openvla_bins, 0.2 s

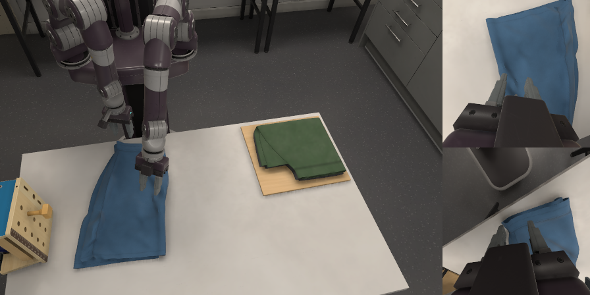R -369 -59 1338, -1 63 78, 99 11 -8, 48. L -235 134 1174, -16 86 49, -95 -27 16, 40. Base. Camera 1139, 5 -60 -80

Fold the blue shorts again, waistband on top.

127 129 129 125 146 149 130 129 108 143 129 152 143 108 128 128 128
